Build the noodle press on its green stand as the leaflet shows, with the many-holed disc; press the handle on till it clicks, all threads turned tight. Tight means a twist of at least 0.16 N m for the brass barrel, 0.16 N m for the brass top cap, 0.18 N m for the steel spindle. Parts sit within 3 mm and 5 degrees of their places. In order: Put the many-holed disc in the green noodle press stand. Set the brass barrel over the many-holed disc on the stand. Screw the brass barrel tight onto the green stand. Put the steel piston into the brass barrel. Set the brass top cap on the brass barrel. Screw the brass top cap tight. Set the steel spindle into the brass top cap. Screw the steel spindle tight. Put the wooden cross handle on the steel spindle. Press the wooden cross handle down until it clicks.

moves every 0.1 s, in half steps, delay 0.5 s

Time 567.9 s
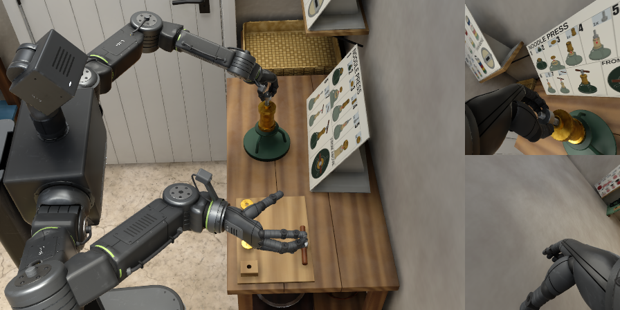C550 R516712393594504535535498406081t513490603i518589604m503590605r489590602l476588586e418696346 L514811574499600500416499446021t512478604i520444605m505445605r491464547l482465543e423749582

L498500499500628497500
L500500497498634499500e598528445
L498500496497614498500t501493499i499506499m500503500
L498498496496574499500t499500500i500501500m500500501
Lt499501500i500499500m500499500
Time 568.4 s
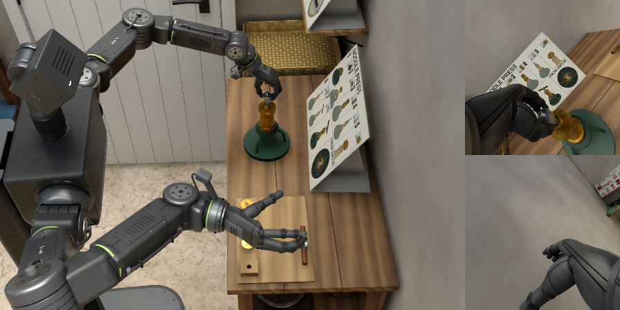C550 R516712393594504535535498406081t513490603i518589604m503590605r489590602l476588586e418696346 L514811574498600501407498535021t513477604i520443605m505445605r491464547l482465543e421750582

Lt499501500i500498500m500498500
L494500498502478501500t499501500i500497500m500497500
L496498499502432501500t500502500i500497500m500497500
L496496499502394501500t500504500i500496500m500495500r500501503l500500502
L494494498500376500500l500501503e412466551
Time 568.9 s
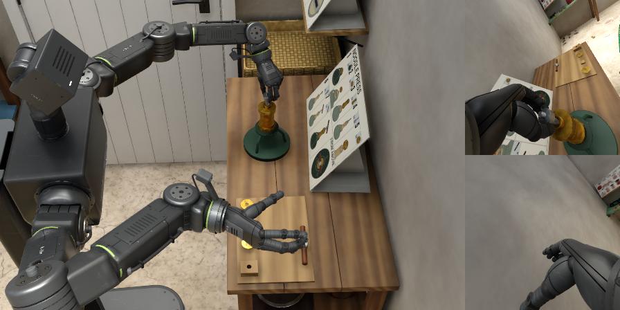C550 R516712393594504535535498406081t513490603i518589604m503590605r489590602l476588586e419696346 L514811574500600499452501588024t513480604i520442606m504444605r491464547l482465543e436754573

L495492497500374497500m501497500r500501506l500502505
L496494495498376496500r500500504
L500496493498378496500r500500502l500500503
L500496493501374496500r500500502l501500501
L502496497502368497500t500497500i500504500m500503500r500501503l501500502
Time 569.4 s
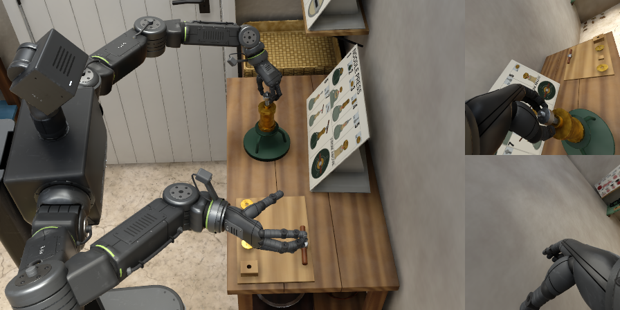C550 R516711393594504535535498406081t513490603i518589604m503590605r489590602l476588586e418696346 L514811575498600501416497555032t513483604i520438606m504439605r491465549l482465544e424751581

L502494501502362497500t500495500i500506500m500505500
L502494501502368497500t500495500i500506500m500505500e570510467
L500496500504406498500t500495500i500506500m500505500
L498498499503450500500t500496500i500506500m500505500
L496498499503482500500t501498499i500502499m500502499
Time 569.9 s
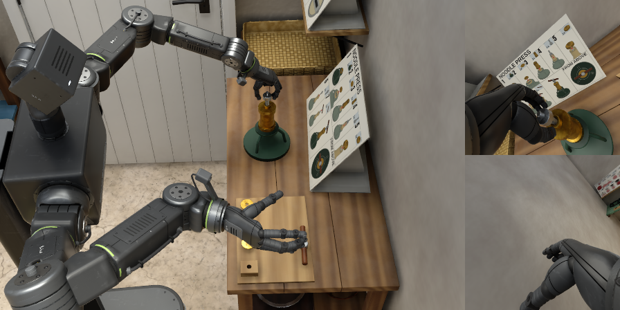C550 R516712393594504535535498406081t513490603i518589604m503590605r489590602l476588586e419696346 L513811574498600499410498457031t513483604i520439606m505439605r491466554l482467549e420747583

L496498499t502492498i499504498m500504498r500500499l500500499
L496498499t503486496i499506498m499506497r500500497l500500498
Lt502485496i499507498m499507497l501500498
L497496500502508501500i499508498m499508497l501500498
L497498500500546500500r500500498l501499498
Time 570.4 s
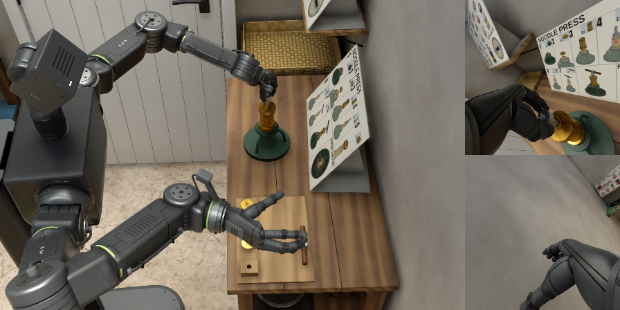C550 R516712393594504535535498406081t513490603i518589604m503590605r489590602l476588586e419696346 L514810574501600500443500418023t512480605i520444606m506443606r491466555l482467550e429749579

L497498500500588500500r500500498
L496498499500622500500r500500498l500500498
L496498499500634500500
L496498499498632499500t500486496m501506498r500500498l500500498
L497498500498626499500
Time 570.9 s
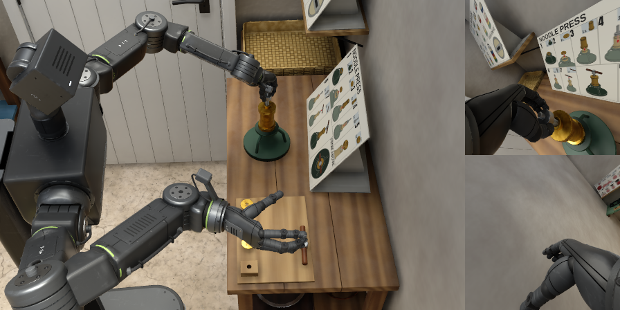C550 R516712393594504535535498406081t513490603i518589604m503590605r489590602l476588586e418696346 L514810574500600500438500422021t513478604i520444605m505444605r491466552l483467547e428749579

L497498500500622497500
L499498502500622497500i499509498m500508498r500499498l500499499e540518482
L498496499498628496500
L498496499497632498500
L500498497497614498500t499493499i499505499m500504499
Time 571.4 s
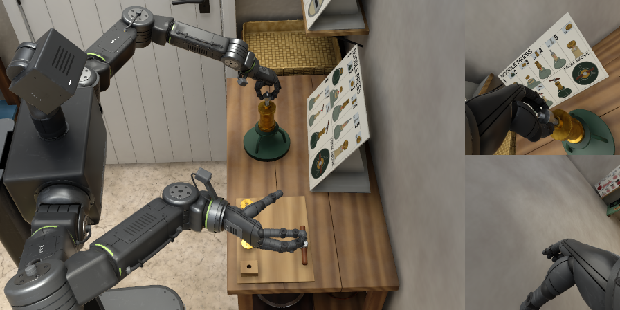C550 R516712393594504535535498406081t513490603i518589604m503590605r489590602l476588586e419696346 L514811574498600500401498510021t513477604i520444605m505443605r492466549l482466544e419748583

L498498496497574498500t499500500i499500500m500500499r500501501l500501501
Lt500501500i500499500m500499500
Lt499501500i500498500m500498500
L497498500502478501500t500501500i500497500m500497500
L497498500502432501500t500502500i500497500m500497500
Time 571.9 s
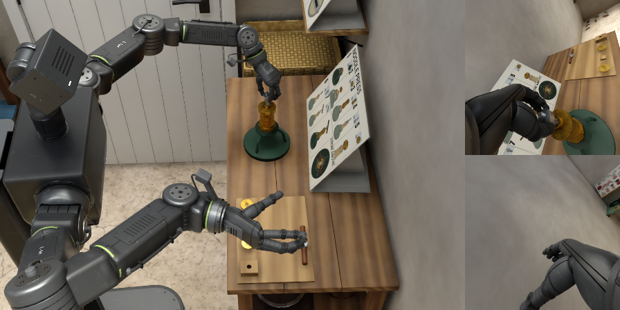C550 R516712393594504535535498406081t513490603i518589604m503590605r489590602l476588586e419696346 L514811574500600501445500583022t514478604i521444606m506444605r492466548l482465544e432753576

L497498500502394501500t500504500i500496500m500496500e413474553
L496498499500376500500t499503500i500496500r500500502l501500501
L495496497500374497500i500498500r500500503
L497496493498378496500t499501500l500500501
L499496492498382496500l500501504
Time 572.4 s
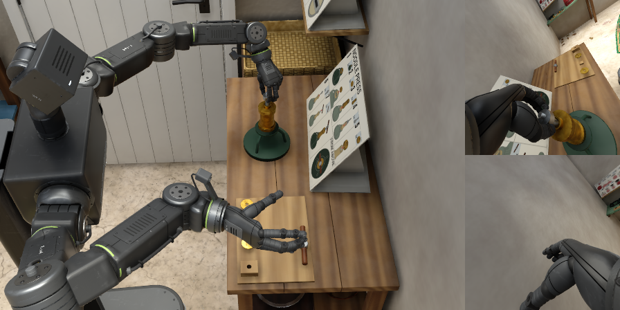C550 R516712393594504535535498406081t513490603i518589604m503590605r489590602l476588586e419696346 L514811574499600501441499581027t514480604i520441606m506440605r492467549l482466544e432753576

L500498493498378496500r500500502
L500496497501370496500t500498500i499504500m500503500r500500504l500500504e527498490
L500496500502364497500t500495500i499507500m500505500
L502496501504366498500m500505500
L500496500504402498500t500496500i500507500m500505500
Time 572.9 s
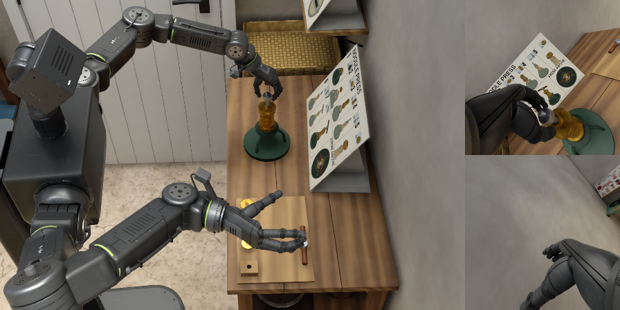C550 R515711393594504535535498406081t513490603i518589604m503590605r489590602l476588586e419696346 L513811574498600500400498504033t513483604i521437606m506438605r492467552l482467546e419747583

L498498499503446500500t500496500i500502499m500506500
Lt500499499i500503499m500501499
Lt501493498i499505498m499503498r500499499l501500499
L496498499t502487497i499508498m499506497r500500497l501500498
L496498499500504500500t502485496i499509497m499507497
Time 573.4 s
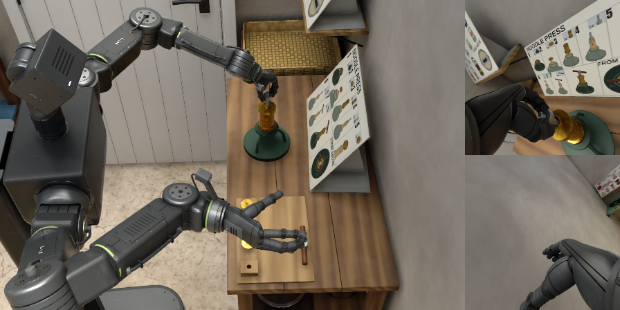C550 R516712393594504535535498406081t513490603i518589604m503590605r489590602l476588586e419696346 L514810574500600499436499423024t513480605i520443606m506442606r492467555l482467550e428748579

L498498499500540500500i499509498l500500498
L498498499500584500500m500507498r500500498l500500498e457488523
L496498499500620500500r500500498
L496498499500634500500r500500498l501500498
L496500499498630499500
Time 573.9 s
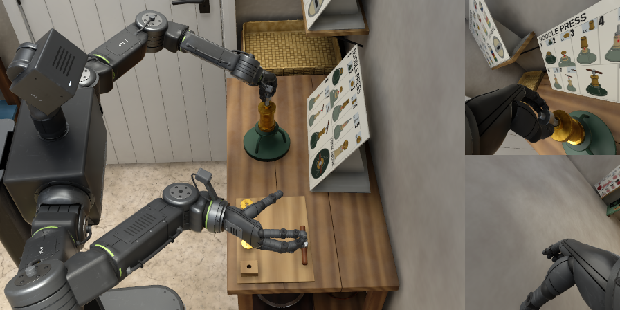C550 R516712393594504535535498406081t513490603i518589604m503590605r489590602l476588586e418696346 L514810574500600500441500419021t513478604i520445605m505444605r492467553l482467548e429748579

L497498500500622497500i498510497r500500498l500500498
L497498500500618497500
L497498500500618497500
L498498499498622499500r500499498l500499498
L498498499497628498500
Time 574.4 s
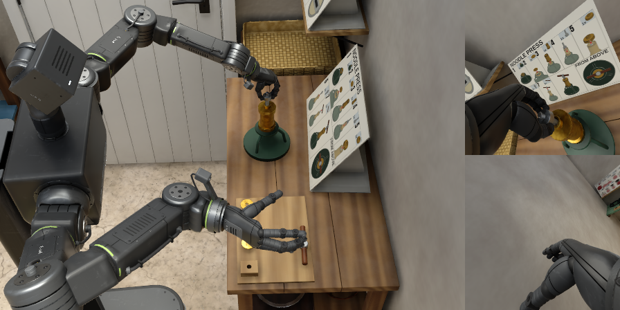C550 R516711393594504535535498406081t513490603i518589604m503590605r489590602l476588586e419696346 L514811574498600500402498482021t513477604i521444606m505444605r492467551l483467546e420746583

L498498499497620498500t500491498i499507498m500504498r500500499l500500499
L497498498497584498500t500498500i500502500m500501500r500501501l500501501e582514450
L497498498498544499500t499501500i500499500m500499500
L497498498500516500500t499501500i500498500m500498500
L497498498500492500500t499502500i500498500m500497500
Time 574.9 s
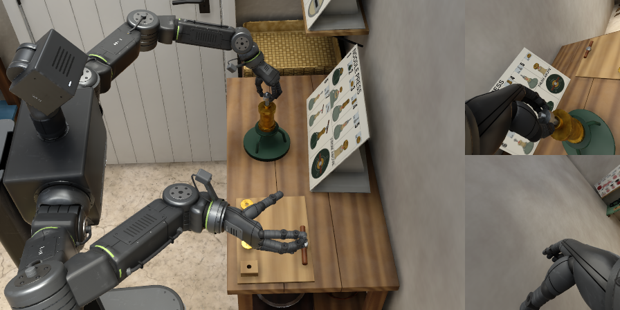C550 R516712392594504535535498406081t513490603i518589604m503590605r489590602l476588586e418696346 L514811574499600501423498564021t514478604i520444606m505444605r492466548l482466543e427751580

L497498500502448501500t499502500i500498500m500497500
L497498500502404501500t499505500i500494500m500496500r500500501l500500501
L496498499500380500500t499504500i500495500r500500503l500500503
L495496497500376497500t499502500i500497499m500497500
L496496495498380496500r499499504l500500501e451464524
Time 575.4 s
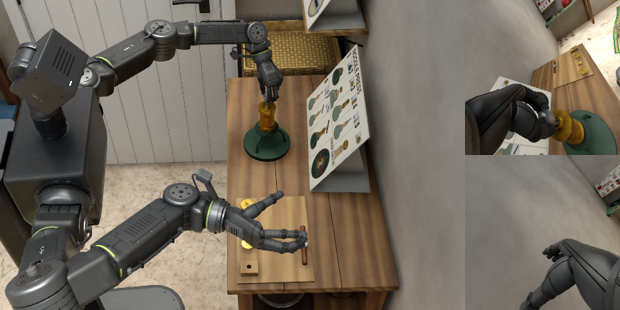C550 R516712393594504535535498406081t513490603i518589604m503590605r489590602l476588586e418696346 L514811574500600500451500587025t514480604i520442606m505442605r492467549l482467544e436752574

L497496493498384496500r500499503l500500501
L500498493498382496500r500499503l500500501
L501498496500374497500r500500502l500500502
L501496498502366497500t500495500i500504500m500505500l501500503
L502494501502360497500e565506470
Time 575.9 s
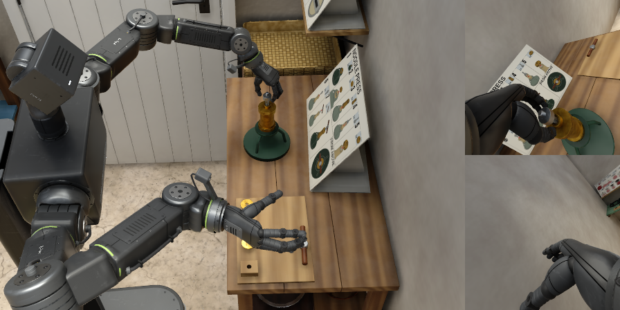C550 R515711393594504535535498406081t513490603i518589604m503590605r489590602l476588586e419696346 L513811575498600501404498527034t513484604i520437605m505437605r492467552l482467547e421747583

L500494500504384498500i500504500m500505500
L500494500504428498500t500496500i500504500m500505500
L498496499t500501500i500504500m500505500
Li500504500m501500500
Li500504501
